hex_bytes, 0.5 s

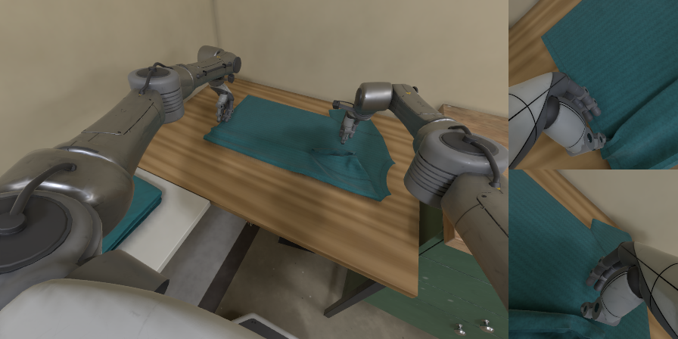R 336 545 632, -6 99 -12, 34 13 93, 28, tips 15 29 134, 24 73 135, 7 73 135, -11 74 131. L -133 548 754, -22 87 -45, -40 -50 -77, 29, tips 15 -28 134, 25 -73 135, 7 -73 135, -11 -74 131. Base. Head 26 49. Camera 593, 0 76 65, 100 0 0

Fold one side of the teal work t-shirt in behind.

80C8126A27B67EC804B7080080080080080080080080080080080080080A88E6CA8C4801808B63800800800800800800800800800800800800800800800800800
